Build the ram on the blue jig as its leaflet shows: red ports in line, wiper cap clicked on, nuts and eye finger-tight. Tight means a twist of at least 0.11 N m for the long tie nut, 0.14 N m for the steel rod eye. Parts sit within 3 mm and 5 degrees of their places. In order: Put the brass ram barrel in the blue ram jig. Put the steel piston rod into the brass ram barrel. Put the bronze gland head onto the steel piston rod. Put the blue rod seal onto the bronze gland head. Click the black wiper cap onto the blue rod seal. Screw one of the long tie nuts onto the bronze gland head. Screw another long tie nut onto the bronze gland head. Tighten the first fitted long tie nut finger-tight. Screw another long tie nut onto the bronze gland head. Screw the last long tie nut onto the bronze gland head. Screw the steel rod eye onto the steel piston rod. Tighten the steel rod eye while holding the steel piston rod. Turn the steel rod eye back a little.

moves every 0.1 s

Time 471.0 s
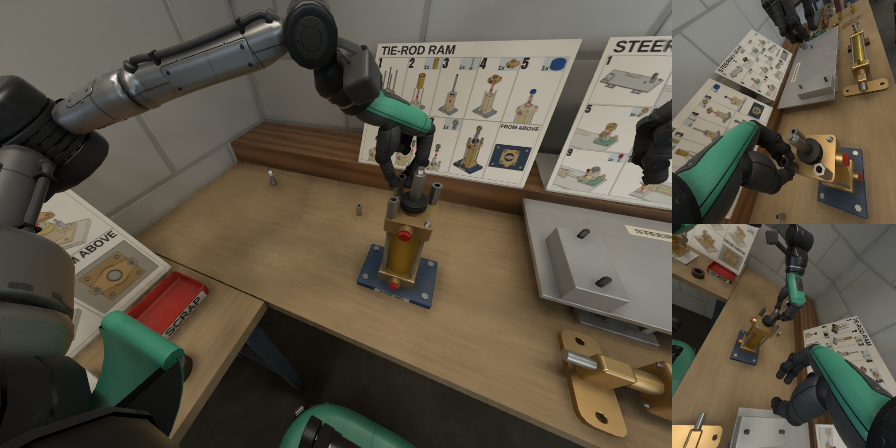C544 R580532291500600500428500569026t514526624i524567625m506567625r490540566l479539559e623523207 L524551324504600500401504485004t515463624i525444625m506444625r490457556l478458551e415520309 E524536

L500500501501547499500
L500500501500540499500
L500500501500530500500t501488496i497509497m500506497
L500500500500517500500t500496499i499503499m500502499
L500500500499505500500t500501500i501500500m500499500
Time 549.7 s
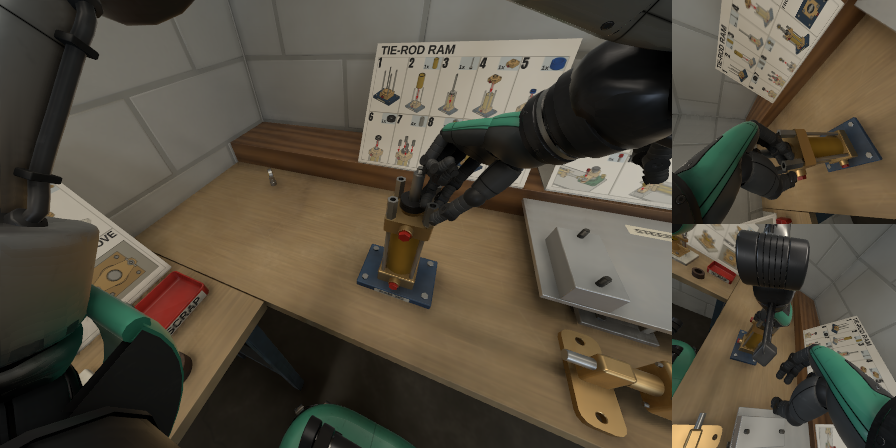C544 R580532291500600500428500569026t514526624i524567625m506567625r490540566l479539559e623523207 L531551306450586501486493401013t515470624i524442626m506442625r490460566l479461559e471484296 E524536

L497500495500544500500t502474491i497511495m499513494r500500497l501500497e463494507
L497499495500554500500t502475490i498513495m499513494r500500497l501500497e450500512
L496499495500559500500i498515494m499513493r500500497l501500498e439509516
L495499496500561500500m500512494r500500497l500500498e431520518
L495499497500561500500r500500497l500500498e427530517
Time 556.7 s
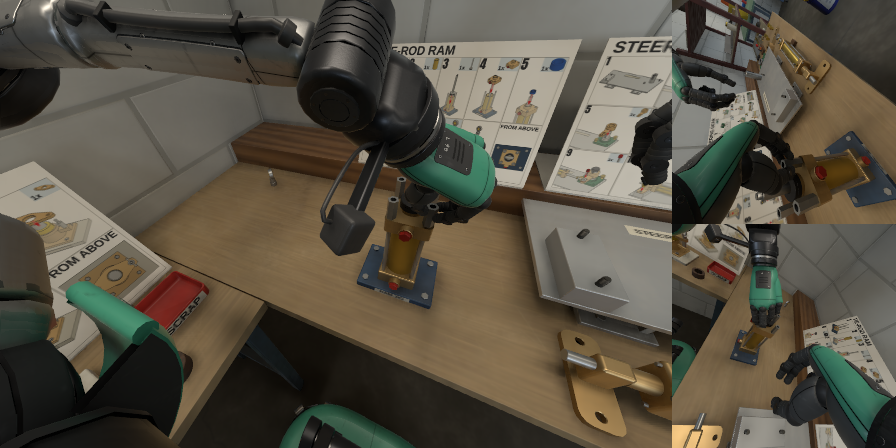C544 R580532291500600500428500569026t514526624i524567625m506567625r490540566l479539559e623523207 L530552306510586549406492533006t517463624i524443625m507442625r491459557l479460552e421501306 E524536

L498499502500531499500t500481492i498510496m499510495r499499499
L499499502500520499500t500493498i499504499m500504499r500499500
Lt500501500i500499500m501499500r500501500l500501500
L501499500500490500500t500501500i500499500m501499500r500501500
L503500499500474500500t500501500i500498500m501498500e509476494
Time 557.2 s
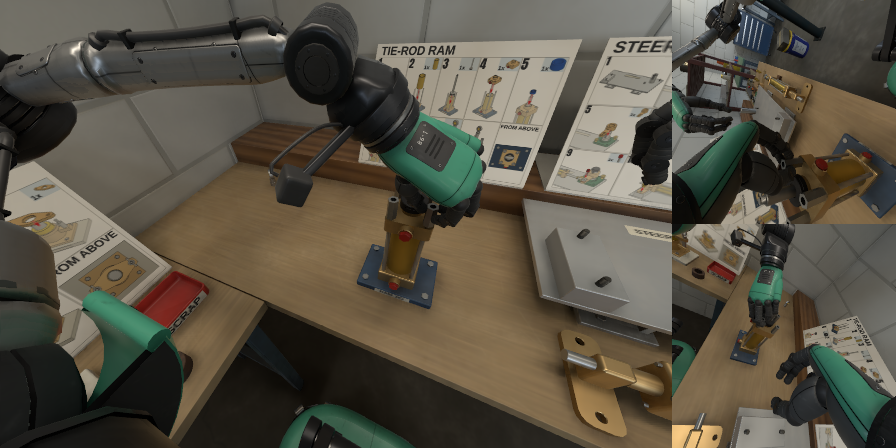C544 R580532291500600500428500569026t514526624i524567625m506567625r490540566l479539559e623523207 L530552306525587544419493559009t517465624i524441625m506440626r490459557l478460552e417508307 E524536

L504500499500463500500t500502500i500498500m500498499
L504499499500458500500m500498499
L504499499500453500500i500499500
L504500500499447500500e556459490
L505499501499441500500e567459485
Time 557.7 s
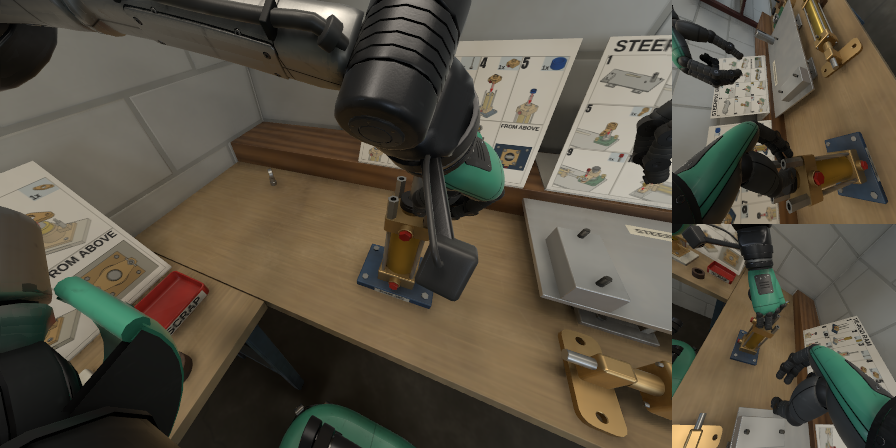C544 R580532291500600500428500569026t514526624i524567625m506567625r490540566l479539559e623523207 L530552306485587547402493483014t517467624i524438625m507437625r490460557l478460552e434490303 E524536

L506499502500439500500e573467482
L505500501500439501500e571480482
L503500503500440501500e565491483
L502500503500445501500t498497501i499505500m499504501r500500509l501501508
L501500502500457501500t498501500
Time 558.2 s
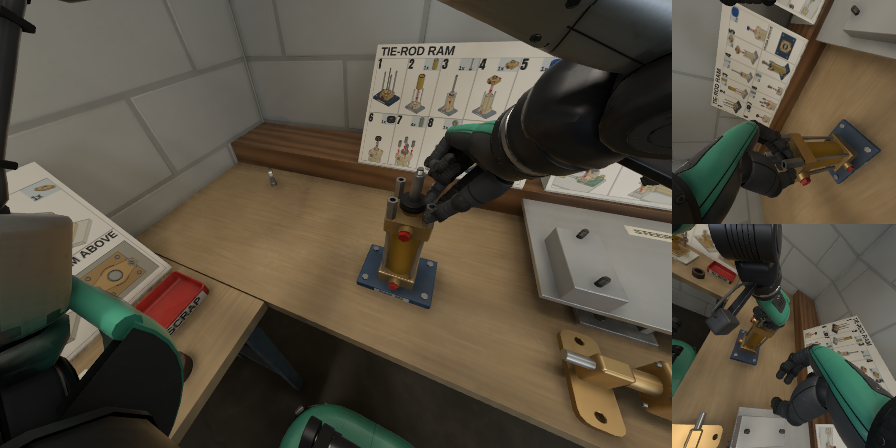C544 R580532292500600500428500569026t514526624i524567625m506567625r490540566l479539559e623523207 L531551306451587512465493407014t516467624i524439625m507438625r490460559l479461554e466481295 E524536

L500500501499471501500t499501500i500505500m500505500
L500500500499484500500i500500499m500506500
L499500499500499500500t500499500i500502500m500501500e501498497
L498500497500517500500t501490497i499506498m499505497l500500499e488495499
L497500496500534500500t502480493i498511496m499509494r500500497l500500498
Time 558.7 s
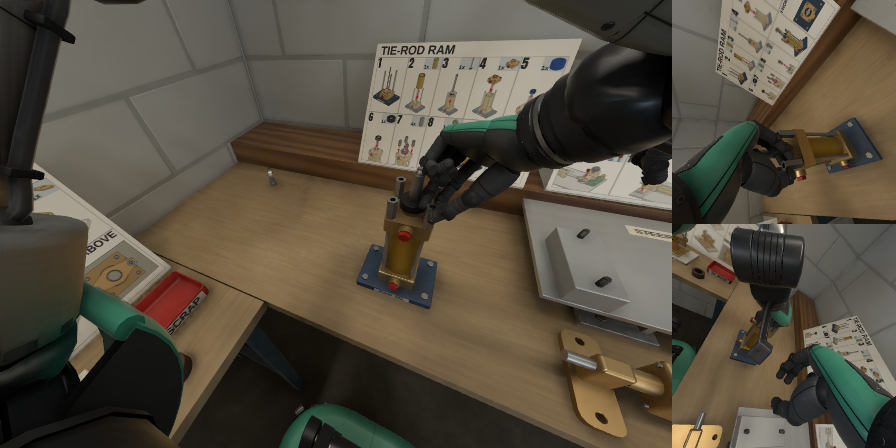C544 R580532291500600500428500569026t514526624i524567625m506567625r490540566l479539559e623523207 L531551306450586503482494402010t515467624i524442626m506442626r490460566l479461559e470481294 E524536

L497500495500547500500t503474489i497514494m499513493l501500497
L496500495500556500500t502474489i497514494r500500497e446502514
L495499496500560500500r500500497l501499497e436510516
L494499497500561500500e429521518
L493500498500562500500t501476490r500500497l500500498e426535518
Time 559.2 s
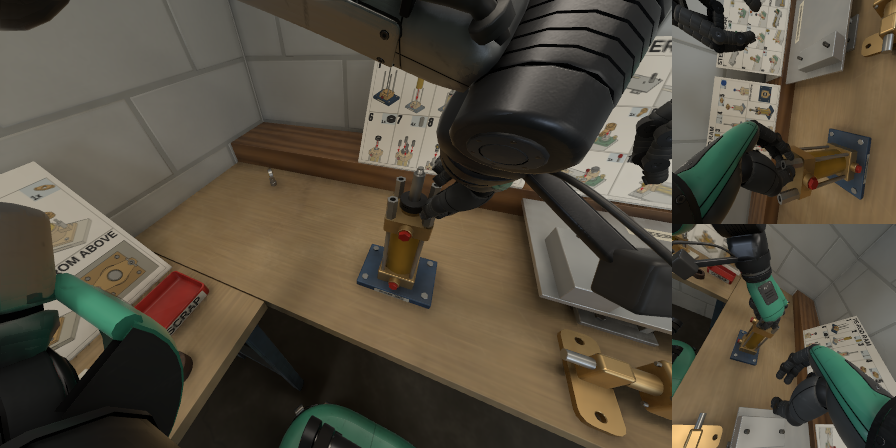C544 R580532291500600501428500569026t514526624i524567625m506567625r490540566l479539559e623523207 L531551306472586542411493456006t516464623i524443625m505443625r490460561l479460555e444484301 E524536

L493499499500559500500r500500497l500500498e431541513
L494499500500553499500e444541508
L495499501500547499500
L496499502501540499500i497514494r499499498l500499498
L497499502500533499500t500478491
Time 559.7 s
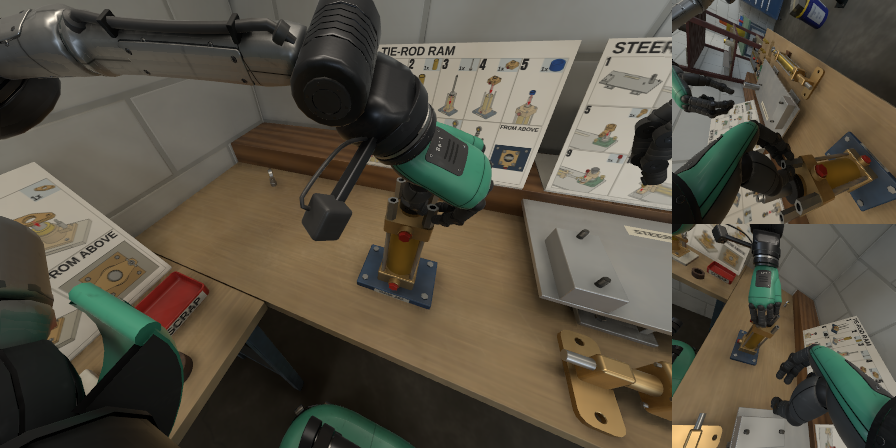C544 R580532292500600500428500569026t514526624i524567625m506567625r490540566l479539559e623523207 L530552306515586548409492542006t516464623i524443625m505443625r490460558l479460552e419503306 E524536

L498499502500523499500t500489496i498507498m500506497r500499500l501500500
L499499502500512499500t501500500i500499500m500500501r501501501l500501501
L500499501500496500500t500501500i500499500m500499500
L502499500500479500500t500501500i500499500m500499500e507481495
L503500499500466500500t500502500i500499500m500498499
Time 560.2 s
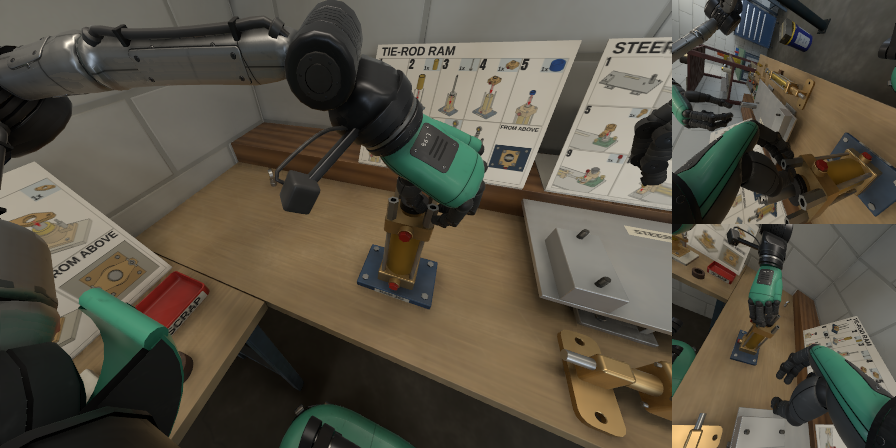C544 R580532292500600500428500569026t514526624i524567625m506567625r490540566l479539559e623523207 L530552306519586547413493549010t516466624i525441626m505441626r491460558l478461553e418505306 E524536

L504500499499459500500t500503499i500498499m500498499
L504499499499455500500t500502500e537462493
L504499500499448500500i499499500e552457489
L505499500500442500500i499499500e565458486
L506500501500439500500t500499500i499500500e572466483
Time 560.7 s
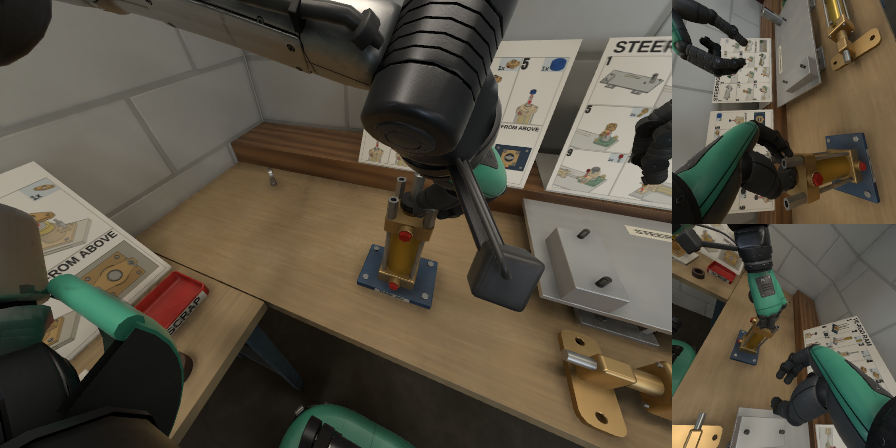C544 R580532291500600500428500569026t514526624i524567625m506567625r490540566l479539559e623523207 L531551306478587545406493468015t516468624i524438625m505439625r491460558l478461553e439486302 E524536

L505500501500439500500e571476481
L504500502500440501500t499500500m500499500r500500502l501500502e566487481
L502500503499442501500t499500501i500502500m501502500r499500508l500500507e558497485
L501500502499453501500t499498501i500504500m501504500
L501500501500467500500t499497500i500504500m501504500l500500504
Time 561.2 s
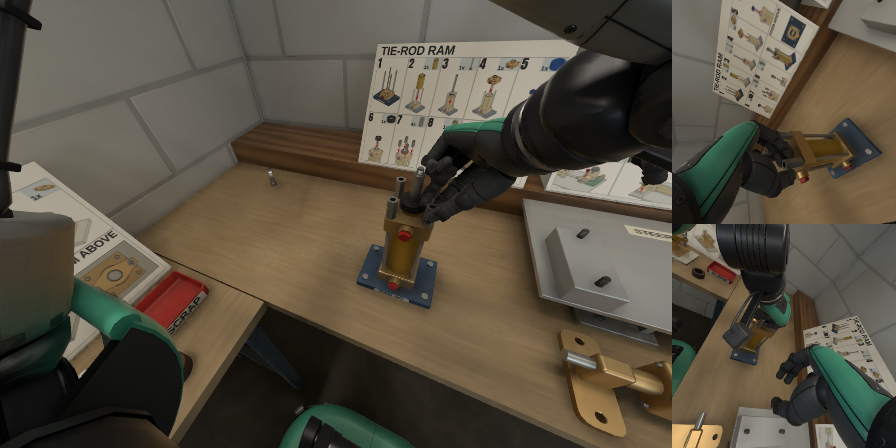C544 R580532291500600500428500569026t514526624i524567625m506567625r490540566l479539559e623523207 L531551306450586506475493403013t515468624i524440625m506440625r490460565l478461558e468480294 E524536

L500500500500482500500t500495500i500504500m500505500
Lt501495499i500502499m500502499
L499500498499512501500t502485495i499506497m499507496r500499498l500500498
L498500497500529500500t503476490i498511496m499511494r500500497l501500497e478495503
L498500496500544499500t503474488i497513495m499513493r500500497
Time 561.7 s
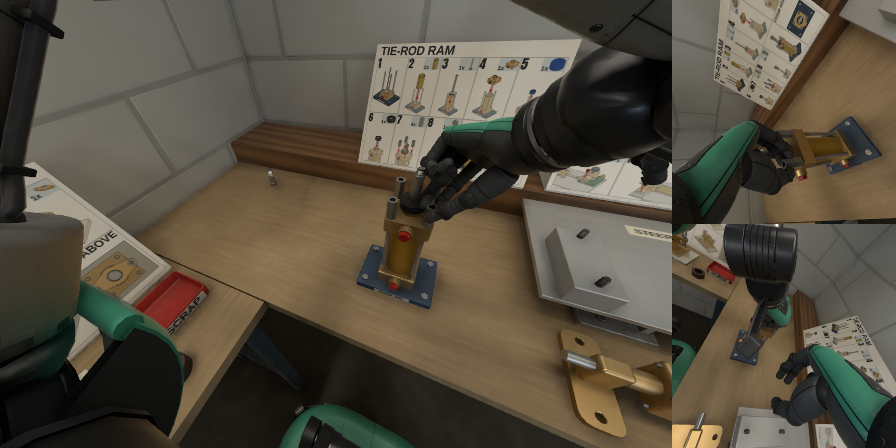C544 R580532291500600500428500569026t514526624i524567625m506567625r490540566l479539559e623523207 L531551306450586508473493404007t515464624i524441625m506443625r490460564l479461558e468480294 E524536

L497499496500553500500t503474489i497514495r500500497l501499497e450499512
L497500496500559500500i497515494m499512494r500500497e439508516
L496500496500561500500r500500497l500500498e431518518
L495500497500560499500m500511495r500499497l500500498e428531518
L495499498500558499500e432539515
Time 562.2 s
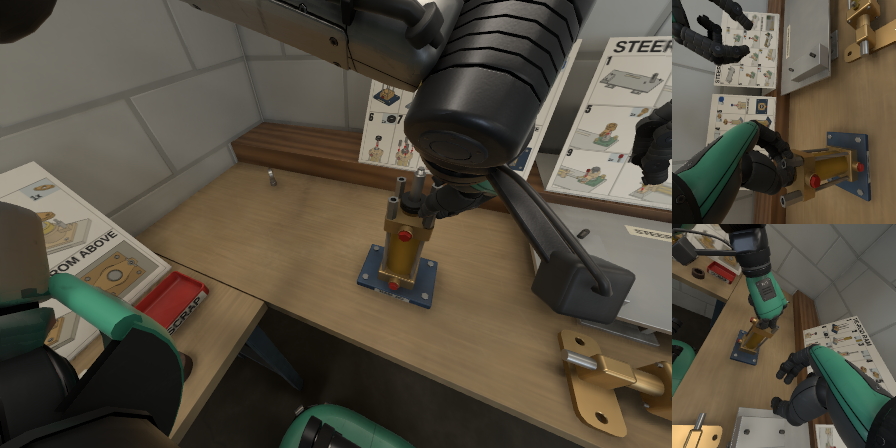C544 R580532291500600500428500569026t514526624i524567625m506567625r490540566l479539559e623523207 L531551306479586546405493471006t515463624i524441625m505444625r490460559l479460554e438486302 E524536

L495499499500553500500r500499498l500499498e443540510
L496500500500548500500e457537506
L497500500501543500500t501483494i498510497m499508496
L497499500501536499500t500496499i500502499m500502499r500500501l500501501
L498499500500527500500t500501500i500499500m500499500
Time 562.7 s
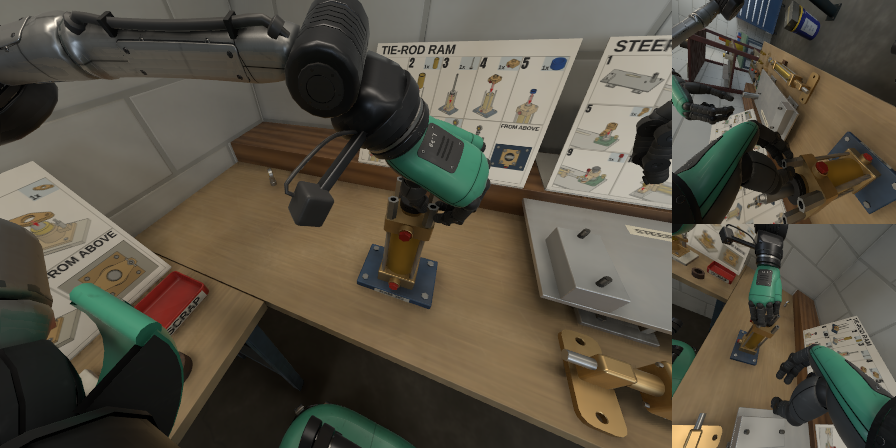C544 R580532291500600500428500569026t514526624i524567625m506567625r490540566l479539559e623523207 L530551306520586547413493550008t516464624i524440625m506443625r490459558l478459552e418504305 E524536

L499499500500515500500t500501500i500499500m500499500
Lt500501500i500498500m500498500
Lt500501500i500497500m500498500
Lt500502499m500497499
L500500500500495501500i499500500
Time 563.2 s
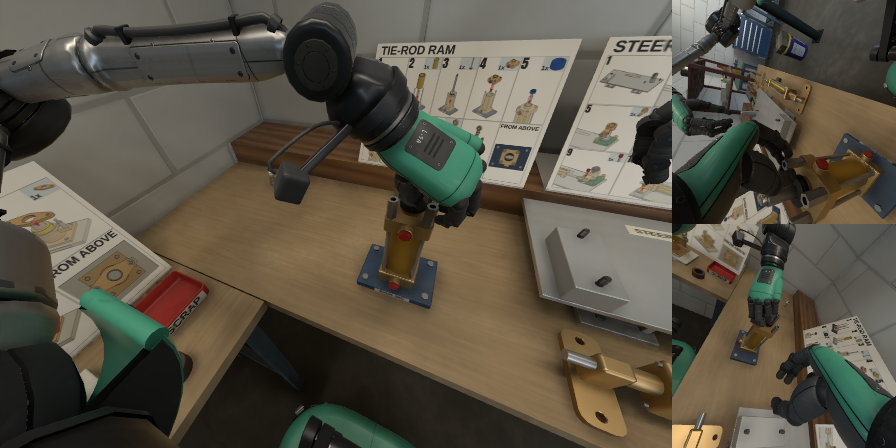C544 R580532291500600500428500569026t514526624i524567625m506567625r490540566l479539559e623523207 L530551306526586543421493561014t515467624i524436625m506440625r490459559l478460553e417508306 E524536

L501501500500480501500i500501500m500499500
L503501499499465500500t500501500m500498500r500500502l501500502e514470493
L504500497499457500500t500501501r500500503l501501502
L504499498500453500500m500499500l501501502
L505499499500450500500r500500502l500500502e549459490
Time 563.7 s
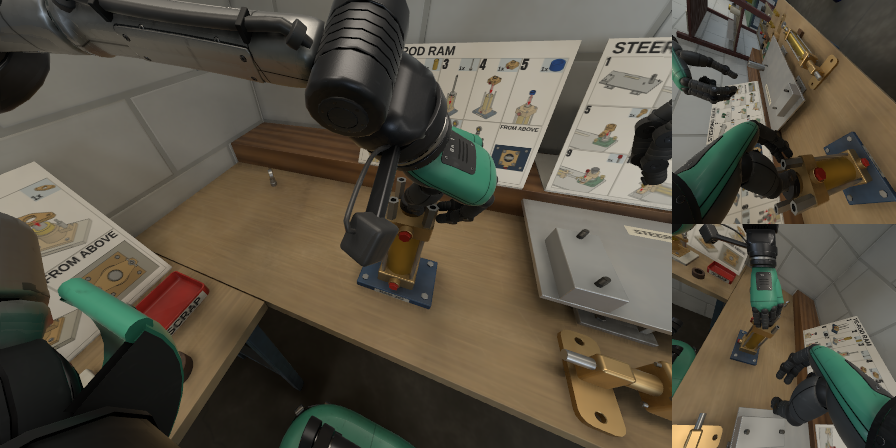C544 R580532292500600500428500569026t514526624i524567625m506567625r490540566l479539559e623523207 L530552306497587550401492508017t515469624i524437625m506437625r490459561l479461555e426494304 E524536

L505499501500445500500r500500502l500500502e561459486
L505499502500441500500r500500502e570464482
L505499502501439500500r500500502l500500502e572474480
L504499503501439501500t500497500i500503500m500502500r500501503l500500503e568489484
L503500504501442501500t500495500i500505500m500504500e559505494
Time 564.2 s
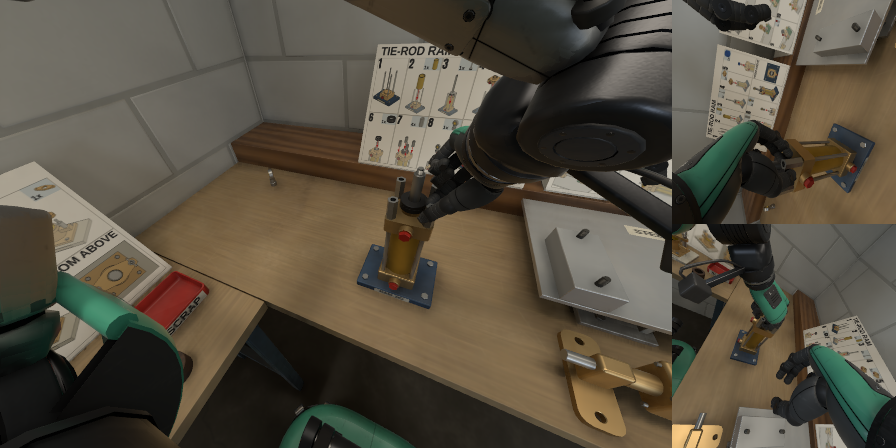C544 R580532291500600500428500569026t514526624i524567625m506567625r490540566l479539559e623523207 L531551306457587524440493420015t515468624i524438625m506438625r490460565l479461559e458480296 E524536

L502500504500449501500t500495500i500503500m500504500
L501500502500464501500t500495500i500499500m500504501
L499500501500482501500t500498499i499502499m501500500
L499499499501507500500t502485494i498509497m500505497r500499498l500500498
L499499497501528500500t504476490i498515495m499510494r500500497l501500497
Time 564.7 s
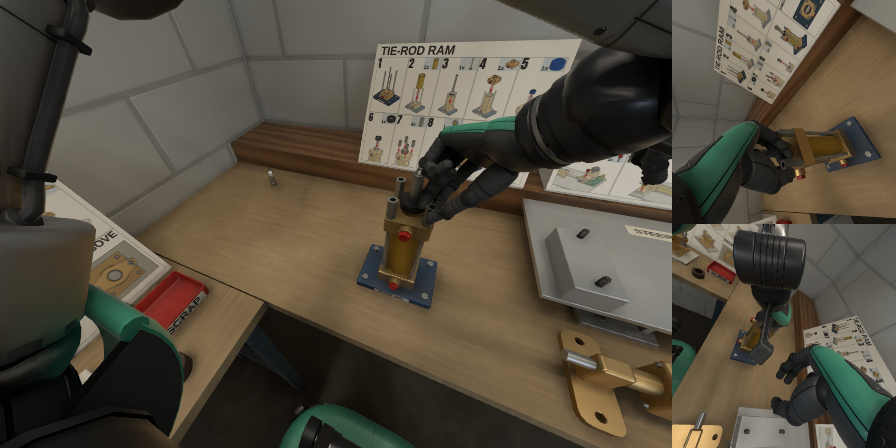C544 R580532291500600500428500569026t514526624i524567625m506567625r490540566l479539559e623523207 L531551306449586502484493402009t515464624i524440625m506442625r490460565l478461559e470483296 E524536

L498499496500544500500i498514495r500500497e463495507
L497499496500554500500t504476490i497515495m500510495r500500497l501499497e449500511
L496499496500559500500t504473488i496516494m500510495r500500497e438508515
L495499497500561499500t504469485i496518492m500511494r500500497l500500498e430520517
L495499497500561499500t504468484i497519492m499512494r500500497l500500498e428531516
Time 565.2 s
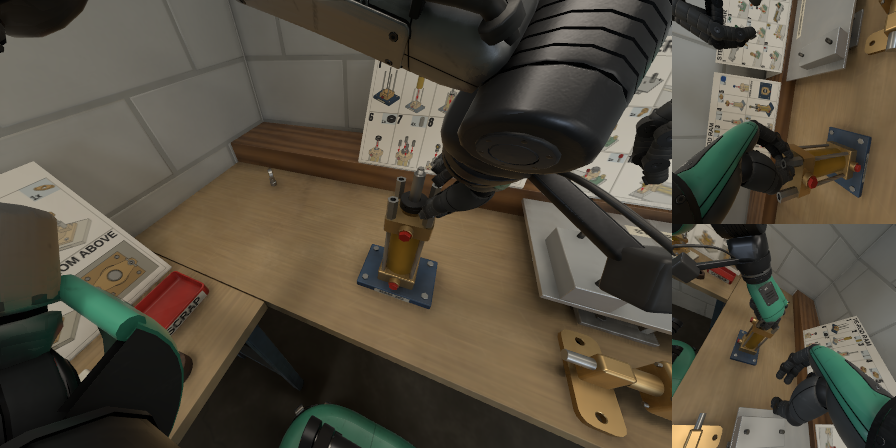C544 R580532291500600501428500569026t514526624i524567625m506567625r490540566l479539559e623523207 L531552306471586541412492453006t515463624i523440626m506444624r491460560l479460555e445485302 E524536

L495499498501559499500l500500498e432540513
L495499499501553500500r500499498l500499498e444540508
L496499500500547500500e458536504
L497499501500541500500
L497499501500534500500r499499499l500499499
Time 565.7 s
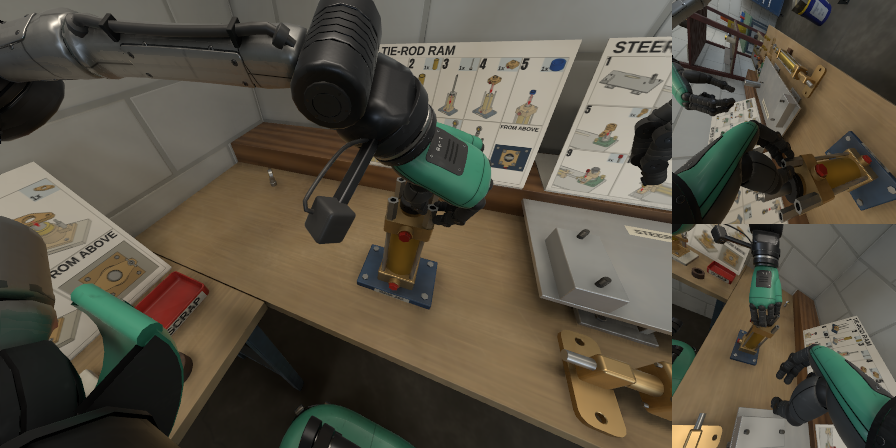C544 R580532291500600500428500569026t514526624i524567625m506567625r490540566l479539559e623523207 L530552306514586548409493540005t515463624i525441625m506444624r491459558l479460552e419504306 E524536

L498499501500524500500t502482493i497511496m500507496r500499499
L499499500500514500500t500498500i500501500m500501500r500501500l500501500
L500499499500499500500t500501500i500499500m500499500r500501501l500501501
L501499498500482501500t500501500i500499500m500499500
L502500498500468501500t500501499i500498499m500498499e514471494
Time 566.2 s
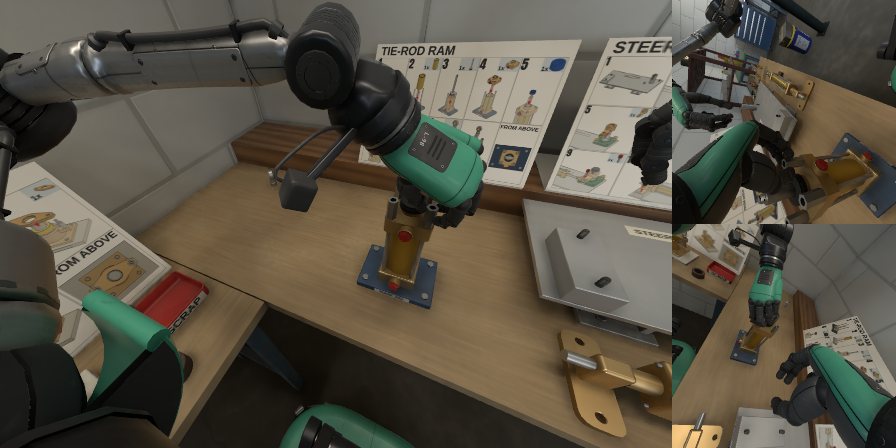C544 R580532291500600500428500569026t514526624i524567625m506567625r490540566l479539559e623523207 L530552306520587546414493551010t515465624i525439626m506442625r490460558l478460553e418507307 E524536

L503500498500460500500t500502499m500498499
L504500498500455500500t500503500i500497500m500497500
L505499499500449500500t500503500i500499501m500498500e550460493
L505499501500443500500t500501500e563458488
L505499502500439500500t500501500i499501500r500500502l501500502e571463484
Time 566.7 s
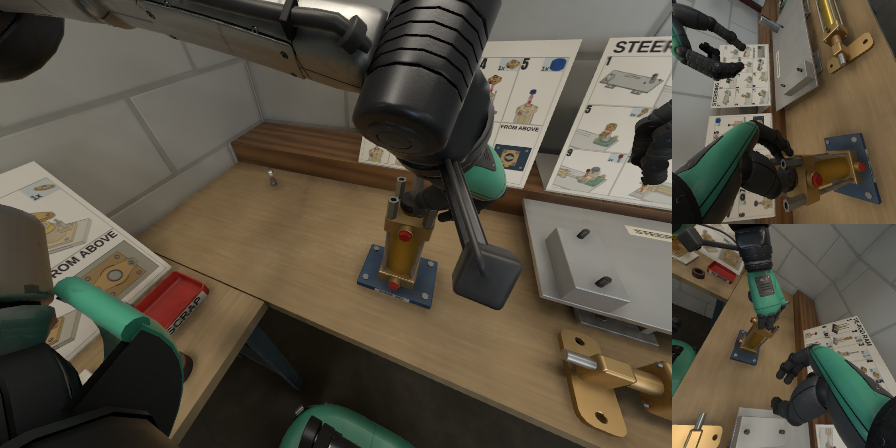C544 R580532291500600500428500569026t514526624i524567625m506567625r490540566l479539559e623523207 L531552306480587545404493473016t515469624i525436626m506438624r490460558l478460553e437488303 E524536

L505499502501438501500r500500504l501501504e573473482
L504499503501439501500m500499501r500501503e569484481
L503500504501441501500i499503500m500500501r500500506l500501505e561494483
L502499504501450501500t500497501i499506500m500504501e546501488
L501499502501463501500i499506500m500505500e532504493
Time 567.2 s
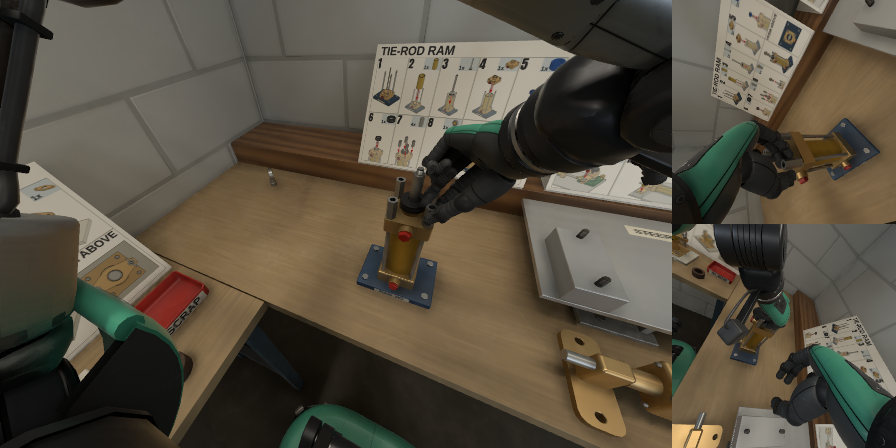C544 R580532291500600500428500569026t514526624i524567625m506567625r490540566l479539559e623523207 L531551306451587508472493404015t515468624i524439626m506439626r490460565l479461559e468481295 E524536

L499500501500478501500t500496500i500501499m500506499
L499500500500491500500t500494500m500501500
L498500498500509500500t500496499i499505499m500502499
L498499497501525500500t502484494i498512497m500509496r500500498l500500498
L497499497500541500500t503474488i497517494m499514492r500500497l501500497e466494506
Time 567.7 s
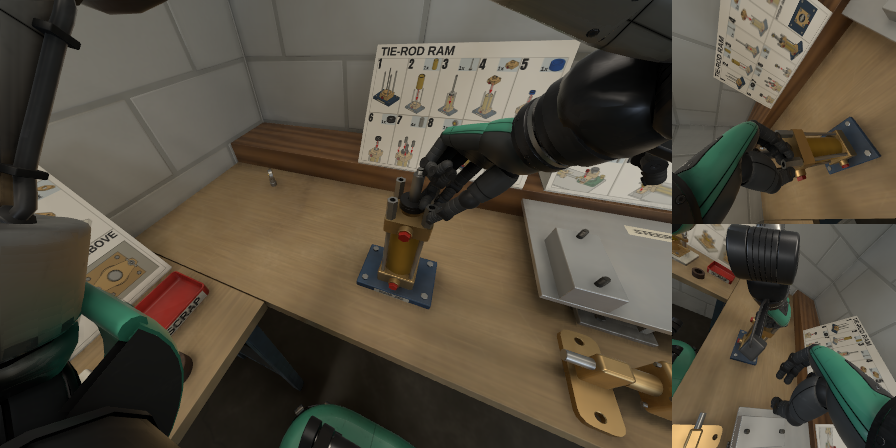C544 R580532292500600500428500569026t514526624i524567625m506567625r490540566l479539559e623523207 L531551306450586506476493403008t515464624i524440626m506442626r490460565l479461559e469482296 E524536

L497500496500552500500t504468484i496521491m499517491
L496499496501558500500r500500497l501499497
L495499497501561499500r500500497e432517517
L495499498500561499500t503469484i494516493m499516491r500500497l500500498e427527516
L495499498500561500500r500500497l500500498e428536513
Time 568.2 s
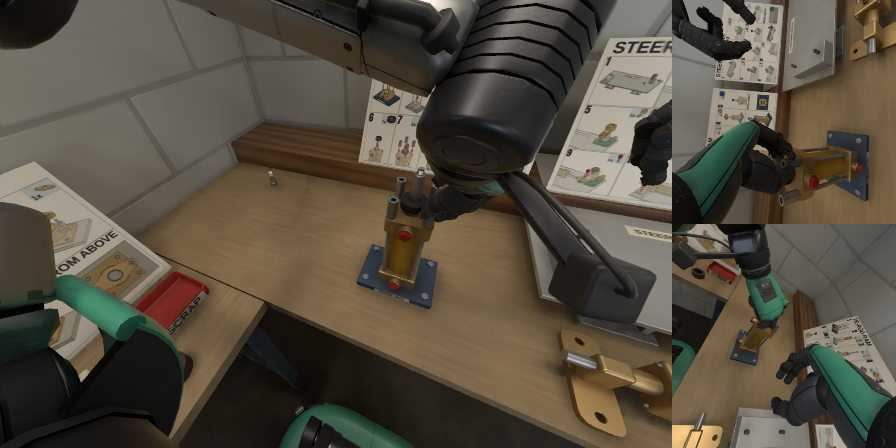C544 R580532291500600500428500569026t514526624i524567625m506567625r490540566l479539559e623523207 L531552306477586545406493466004t516462624i527444625m506443625r490460561l479460555e440487303 E524536

L495499499501556500500e439540509
L496499501501549499500i494517492r500499497l500499498e453538505
L497499501500543499500
L498499501500536499500
L499499501500528499500t502478490i496513495m500511494
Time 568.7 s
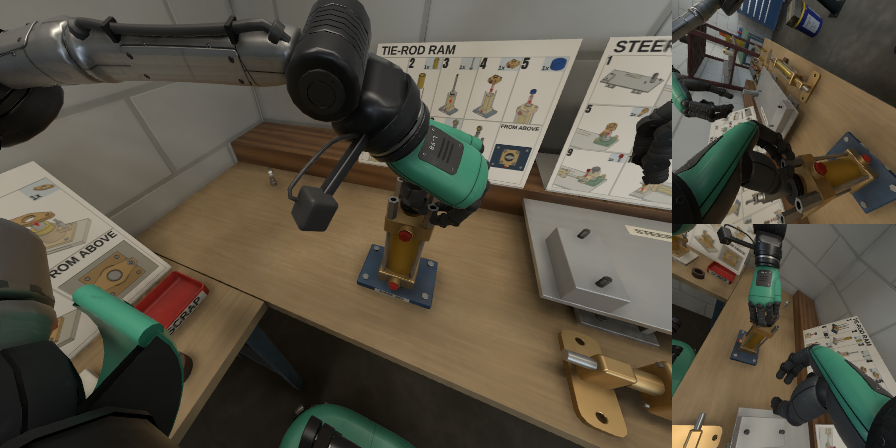C544 R580532291500600500428500569026t514526624i524567625m506567625r490540566l479539559e623523207 L530552306518587547412493547004t516462624i525444625m505444625r491459557l479460552e418505306 E524536

L500498501501517500500t500493498i499504499m500503499
L501498500501505500500t500501500i500499500m500499500r500500501
L502499499500487501500i500499500m501499500
L503499499499471501500t500501499i500498499m500498499e511473494
L504499499499461500500t500501500i500498500m500498500
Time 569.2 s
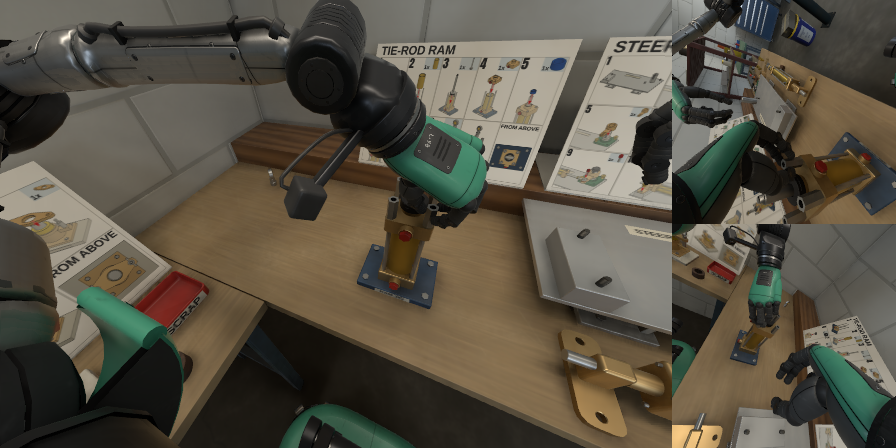C544 R580532291500600500428500569026t514526624i524567625m506567625r490540566l479539559e623523207 L530552306516587547410493544009t516465624i526441625m505441625r491459558l479460552e419504306 E524536

L504499499500457500500t500504500i500495500m500496500r500500501l500500502
L504500499500452500500t499504500i498496500m501496500r500500502l501502503
L505500500500445500500t499503500m501498500r499499504l500501505e559459490
L506500501500440500500i498500500m501499500r499500504e570460484
L505499501500438500500m501500500r500500504l500500503e573469481
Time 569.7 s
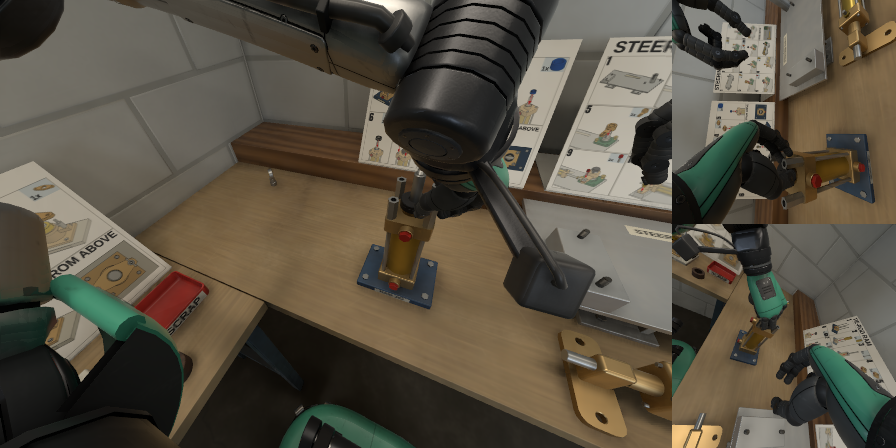C544 R580532291500600500428500569026t514526624i524567625m506567625r490540566l479539559e623523207 L531552306474587542409493458018t515469624i524436625m505437625r490459562l478461557e442485301 E524536

L504500502500439501500r500500502e569482481
L503499503500440501500r500500502l500500502e563492483
L502500503500447501500t500496500i500505500m500505500r500501502
L501500502499459501500
L500501501499474501500i500505500m500505500
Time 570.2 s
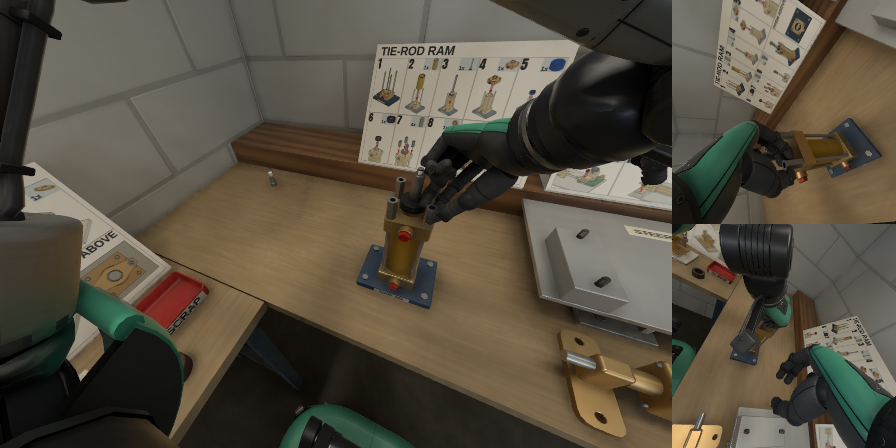C544 R580532292500600500428500569026t514526624i524567625m506567625r490540566l479539559e623523207 L531551306450587504481493402012t515467624i524441625m506441625r490460566l478461560e470481295 E524536

L499500500500487500500t500501500i500501500
L499500498500503500500t501489497i499506498m500506497r500500499l501500499e498497497
L498500497500521500500t502477491i498512495m499512493r500500497l501500497e485494500
L497500496500538500500t504469485i497516493m499517491
L496499495500550500500r500500497l501500497
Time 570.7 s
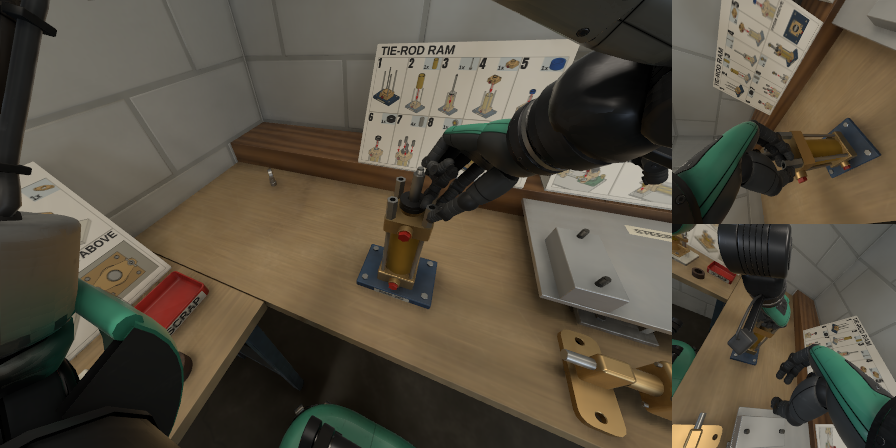C544 R580532291500600500428500569026t514526624i524567625m506567625r490540566l479539559e623523207 L531552306451586511466493406006t517463623i524443625m507442625r490460563l479461557e466481295 E524536

L496499495500557500500t502470486i496515494r500500497e443504515
L495500496500561500500t501471486i496516493m497517491l500500498e434512516
L494500497500562500500r500500497l500500498e427524517
L493499498501563500500e426537517
L494499500501559499500r500499497l500499498e433543513
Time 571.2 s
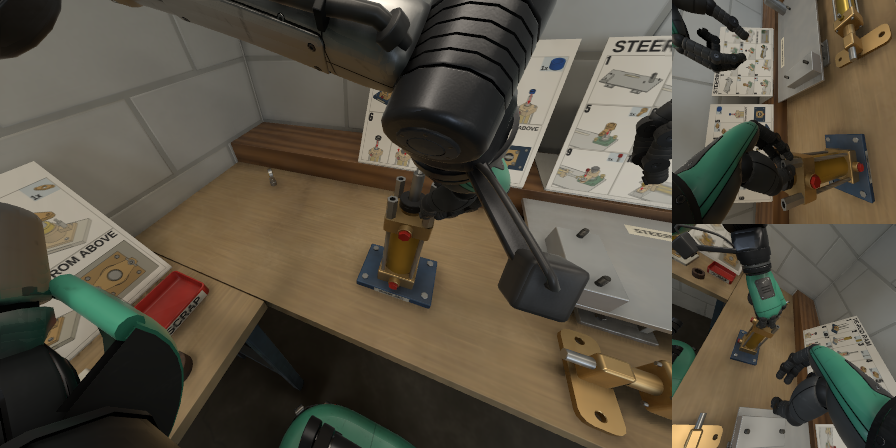C544 R580532291500600500428500569026t514526624i524567625m506567625r490540566l479539559e623523207 L531552306484586548402492481004t517462623i523443625m502444625r490460559l479461554e435489303 E524536

L494499501501552499500e447540507
L496499502500546499500t500476489i498515494m503514492l500500499e462537505
L497499503500539499500t500490497i499507498m502506498r500500501e475531504
L498499503500532499500t500501500i499500500m499500500r500501501l500501501
L499499502501520499500i499499500m498499500
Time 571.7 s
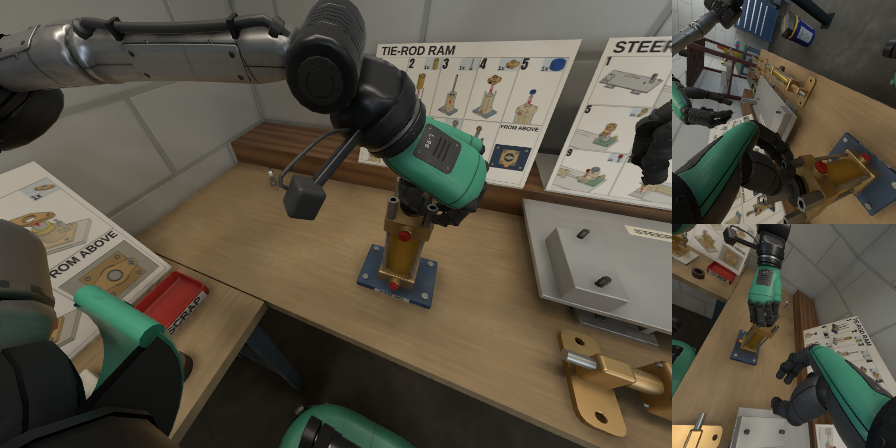C544 R580532291500600500428500569026t514526624i524567625m506567625r490540566l479539559e623523207 L530552306521587545416493554007t518464623i523441626m503443626r491460558l478460553e417506306 E524536

L500499502500509499500t499501499i500499499m499498499
Lt499502499i500499499m499498499
Lt499502500i500499500m499498500
Li500499500
Lt499501500m500499500
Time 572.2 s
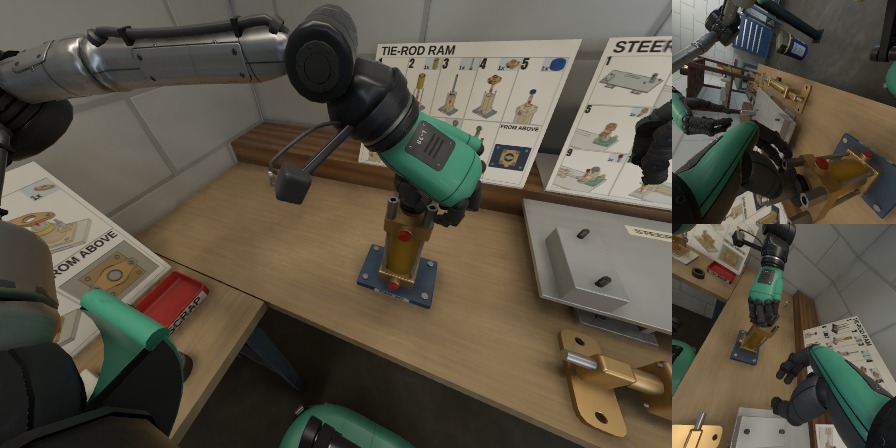C544 R580532291500600500428500569026t514526624i524567625m506567625r490540566l479539559e623523207 L530552306526586543421493560013t518467623i523438625m501440625r491460558l478461553e417508307 E524536

L500500499500496500500t499500500
L501501499500484500500
L502502498500472501500
L503501497500463501500e520467494
L504500498500458500500
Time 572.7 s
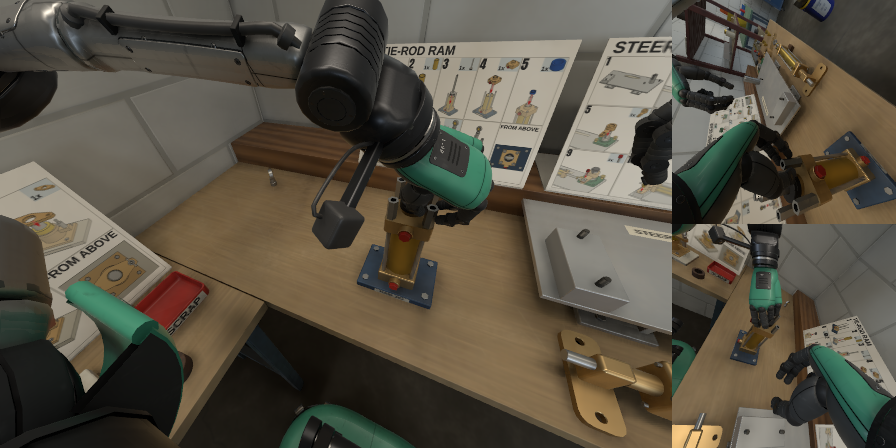C544 R580532292500600500428500569026t514526624i524567625m506567625r490540566l479539559e623523207 L530552306505587550403492523013t517467623i523438625m501440625r491460558l478461553e421500305 E524536

L505499499500452500500
L505499500500449500500e554461490
L505499501500447500500i499501500e561464485
L504499502500446500500i500501500r500500501l501500501e563471483
L504500501500447500500e561480483
